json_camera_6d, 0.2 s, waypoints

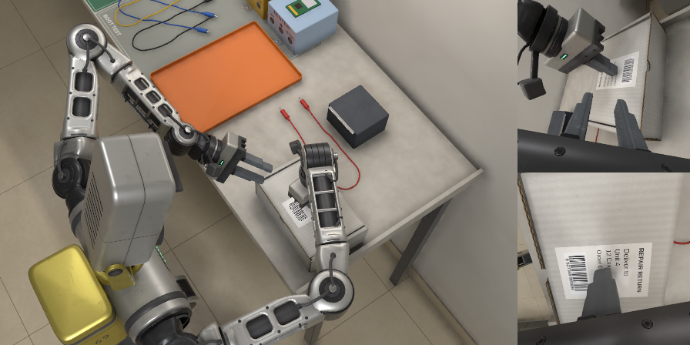R 123 70 1504, 0 48 88, 76 -58 31, 0. L 10 1 1463, 87 36 33, -49 65 58, 30. Base. Camera 1450, 0 -48 -88
{"right": {"position": [0.123, 0.070, 1.504], "rotation": [-0.656, -0.660, 0.366, 0.755, -0.576, 0.313], "gripper": 0.000}, "left": {"position": [0.010, 0.001, 1.463], "rotation": [0.003, 0.667, -0.745, -0.488, 0.651, 0.581], "gripper": 0.030}, "base": [0.000, 0.000, 0.000]}

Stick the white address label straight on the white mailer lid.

{"right": {"position": [0.108, 0.073, 1.490], "rotation": [-0.656, -0.660, 0.366, 0.755, -0.576, 0.314], "gripper": 0.000}, "left": {"position": [0.010, 0.002, 1.463], "rotation": [0.003, 0.667, -0.745, -0.488, 0.651, 0.581], "gripper": 0.030}, "base": [0.000, 0.000, 0.000]}
